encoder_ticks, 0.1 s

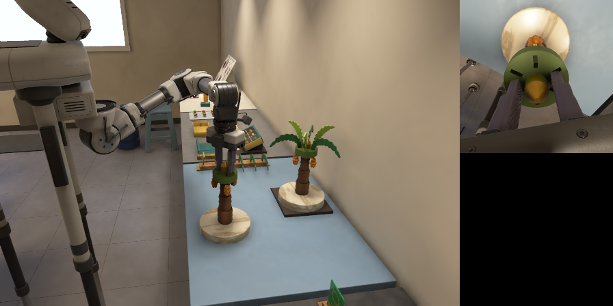R joints -18 111 77 110 66 93 -122, 568 -292 231, 0 -1 -100, 45 -89 1, 35. Torso joints 581. Base. Camera 204 -1087 674, 39 82 -41, 90 -43 0
1844,3305,2929,3302,2805,3112,660,35,581,0,0,2048

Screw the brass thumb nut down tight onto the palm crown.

1844,3306,2930,3301,2805,3112,660,0,581,0,0,2048
